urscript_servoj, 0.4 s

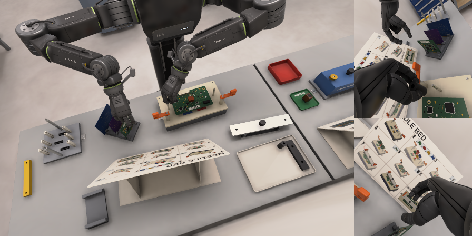R joints 122 76 -121 129 64 -63 60, 468 -281 191, 0 0 -100, 100 0 0, 36, tips 13 15 105, 20 64 105, 6 64 105, -9 34 55, -18 33 50. L joints 105 15 -105 112 70 -47 50, 418 -110 167, 1 0 -100, -52 85 0, 14, tips 13 -25 104, 20 -51 105, 5 -53 105, -8 -34 48, -18 -34 43. Torso joints 738. Base. Camera 841 -171 794, -46 8 -89, 30 95 -7
servoj([2.1373, 1.3205, -2.1200, 2.2555, 1.1229, -1.1064, 1.0445]) # right
rq_move(140) # right
set_thumb([0.013, 0.015, 0.105]) # right
set_index([0.020, 0.064, 0.105]) # right
set_middle([0.006, 0.064, 0.105]) # right
set_ring([-0.009, 0.034, 0.055]) # right
set_little([-0.018, 0.033, 0.050]) # right
servoj([1.8302, 0.2650, -1.8386, 1.9616, 1.2232, -0.8142, 0.8777]) # left
rq_move(209) # left
set_thumb([0.013, -0.025, 0.104]) # left
set_index([0.020, -0.051, 0.105]) # left
set_middle([0.005, -0.053, 0.105]) # left
set_ring([-0.008, -0.034, 0.048]) # left
set_little([-0.018, -0.034, 0.043]) # left
set_torso([0.738])
set_base([0.000, 0.000, 0.0000])

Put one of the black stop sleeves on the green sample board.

servoj([2.1372, 1.3194, -2.1197, 2.2559, 1.1225, -1.1065, 1.0460]) # right
servoj([1.8011, 0.2161, -1.8356, 1.9717, 1.1643, -0.8270, 0.9408]) # left
rq_move(255) # left
set_thumb([0.014, -0.038, 0.100]) # left
set_index([0.018, -0.043, 0.103]) # left
set_middle([0.005, -0.047, 0.103]) # left
set_ring([-0.008, -0.034, 0.049]) # left
set_little([-0.017, -0.033, 0.044]) # left
set_base([0.000, 0.000, -0.0003])
